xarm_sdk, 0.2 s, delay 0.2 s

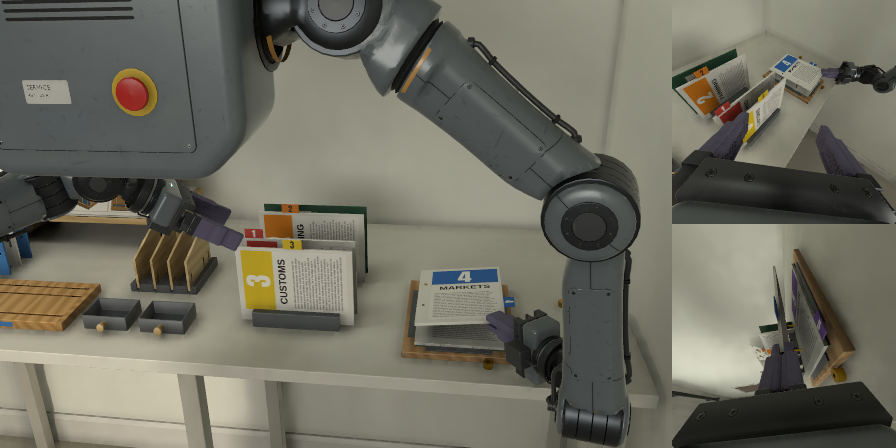R 262 -445 68, 82 56 -9, -4 -10 -99, 4. L 224 -16 238, 39 -73 -56, -88 -47 0, 94. Base. Camera -711 -369 673, 90 17 -41, 17 -98 -4
right.set_servo_cartesian([262.2, -445.0, 68.1, -95.4, -3.4, -55.2])
right.set_gripper_position(38)
left.set_servo_cartesian([223.6, -16.3, 238.1, -179.8, -55.8, -61.8])
left.set_gripper_position(850)
base.move(0.0, 0.0, 0.0)

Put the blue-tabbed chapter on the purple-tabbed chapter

right.set_servo_cartesian([261.5, -444.6, 50.6, -95.2, -3.5, -55.4])
right.set_gripper_position(2)
left.set_servo_cartesian([223.7, -16.3, 237.9, -179.9, -55.8, -61.8])
base.move(0.0, 0.2, 0.0)
